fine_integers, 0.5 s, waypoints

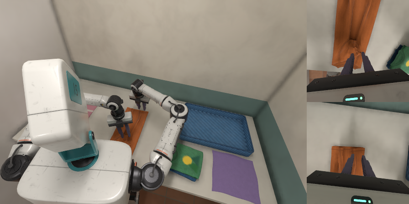R 595 -157 92, 25 -9 -96, -27 -96 2, 30. L 349 -83 102, -4 -17 -99, 18 -97 16, 30. Base. Camera -171 -219 887, 72 -1 -69, 4 -100 7
59475,-15654,9203,30280,-4130,4022,3021,34875,-8253,10194,29649,2626,-782,2976,0,0,0

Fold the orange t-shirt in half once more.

59488,-15779,9186,30307,-4275,3950,3021,34786,-8404,10108,29658,2487,-711,2976,-3066,171,-1215
